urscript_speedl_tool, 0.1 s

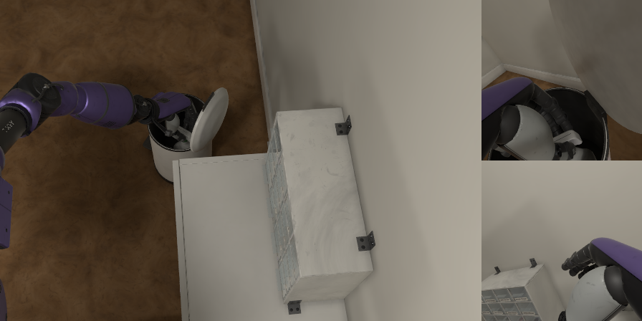R 119 1205 87, 6 49 87, 98 -20 5, 168, tips 26 -19 216, 37 182 218, 7 183 219, -22 184 213, -49 181 180. L -98 2028 1036, 22 96 -16, -51 -3 -86, 18, tips 27 -59 217, 41 -103 218, 11 -103 219, -18 -75 98, -39 -73 89. Camera 2329, 5 91 41, 100 -6 0

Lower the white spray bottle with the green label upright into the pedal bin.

speedl(in_tool([0.000, 0.000, 0.000, 0.00, 0.00, 0.00]), a=5) # right
rq_move(0) # right
set_thumb([0.000, 0.000, 0.000]) # right
set_index([0.000, 0.000, 0.000]) # right
set_middle([0.000, 0.000, 0.000]) # right
set_ring([0.000, 0.000, 0.000]) # right
set_little([0.000, 0.000, 0.000]) # right
speedl(in_tool([-0.014, 0.003, 0.024, 0.00, 0.00, 0.00]), a=5) # left
rq_move(250) # left
set_thumb([0.000, 0.000, 0.000]) # left
set_index([0.000, 0.000, 0.000]) # left
set_middle([0.000, 0.000, 0.000]) # left
set_ring([0.000, 0.000, 0.000]) # left
set_little([0.000, 0.000, 0.000]) # left
